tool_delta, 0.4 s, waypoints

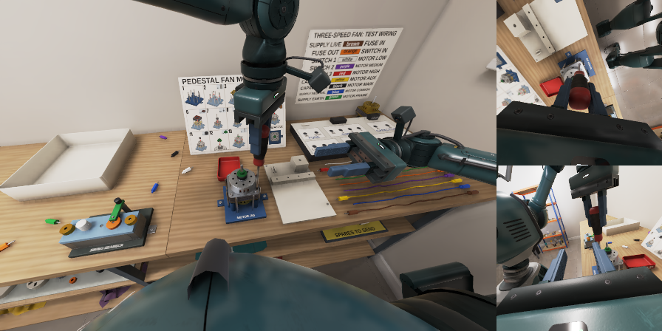R 163 233 247, -99 0 -16, -16 0 99, 48. L 25 216 282, 1 100 -1, -48 0 -88, 29. Base. Head -10 45. Camera 473, 0 71 71, 100 0 0

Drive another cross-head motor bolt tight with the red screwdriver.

R500500500 L498499502500500408471 B500500500 E500500
